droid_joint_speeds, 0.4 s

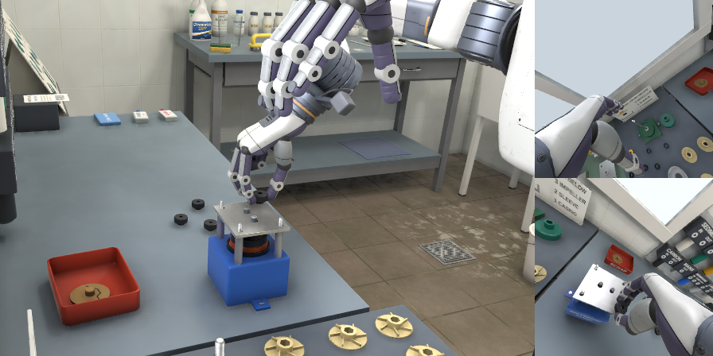R joints 103 59 -117 131 -134 71 -88, 481 -225 139, 0 0 -100, 99 -15 0, 17, tips 15 32 124, 24 64 126, 6 63 125, -10 41 62, -21 40 56. L joints 103 35 -72 100 71 -97 62, 572 116 391, 0 0 -100, -100 0 0, 96, tips 15 12 123, 21 -106 124, 4 -106 125, -13 -107 122, -28 -104 102. Torso joints 739. Base. Camera 819 528 505, -39 -84 -38, -92 39 6

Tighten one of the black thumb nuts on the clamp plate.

[-0.13, -0.69, 0.20, -0.48, 0.81, 1.15, 1.87, 0.99, 0.002, 0.016, -0.006, 0.000, -0.008, -0.003, -0.001, -0.004, -0.003, 0.000, 0.001, -0.007, -0.001, 0.001, -0.006, 0.00, -0.01, 0.00, -0.01, 0.00, 0.00, 0.00, 0.00, 0.000, 0.000, 0.000, 0.000, 0.000, 0.000, 0.000, 0.000, 0.000, 0.000, 0.000, 0.000, 0.000, 0.000, 0.000, -0.002, 0.000, 0.000, 0.000]
